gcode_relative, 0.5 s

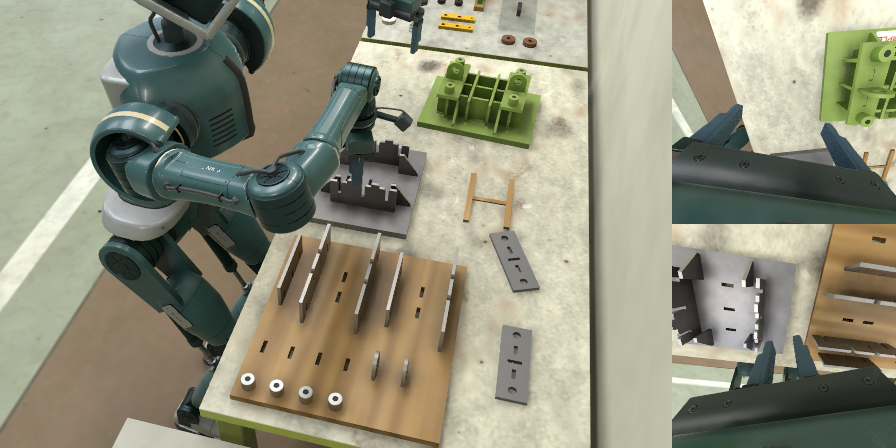R 380 -29 998, 0 0 -100, 35 -94 -1, 26. L 359 440 1019, -1 1 -100, 93 -36 -1, 110. Base. Camera 589 -1012 1875, -17 68 -71, 97 25 0

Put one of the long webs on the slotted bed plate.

T1 G91 G1 X-10.4 Y-51.2 Z0.2 A0.3 B-0.3 C20.8 S25.9
